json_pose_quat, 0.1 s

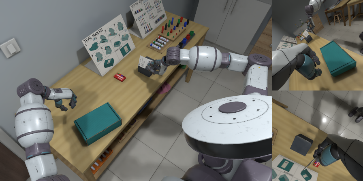R 707 -462 960, 93 3 -37, -37 -1 -93, 0, tips 19 56 151, 33 60 153, 8 71 156. L 816 118 982, 0 0 -100, 17 99 0, 16, tips 21 -40 153, 30 -76 154, 6 -76 155. Base. Camera 141 341 1920, 40 -47 -79, -74 -67 2
{"right": {"position": [0.707, -0.462, 0.960], "rotation": [0.402, -0.594, 0.578, -0.389], "gripper": 0.000, "thumb": [0.019, 0.056, 0.151], "index": [0.033, 0.060, 0.153], "middle": [0.008, 0.071, 0.156]}, "left": {"position": [0.816, 0.118, 0.982], "rotation": [0.001, 0.085, 0.996, -0.002], "gripper": 0.016, "thumb": [0.021, -0.040, 0.153], "index": [0.030, -0.076, 0.154], "middle": [0.006, -0.076, 0.155]}, "base": [0.000, 0.000, 0.000]}

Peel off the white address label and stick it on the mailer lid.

{"right": {"position": [0.703, -0.399, 0.962], "rotation": [0.398, -0.582, 0.589, -0.395], "thumb": [0.023, 0.066, 0.148], "index": [0.032, 0.056, 0.151], "middle": [0.008, 0.060, 0.150]}}
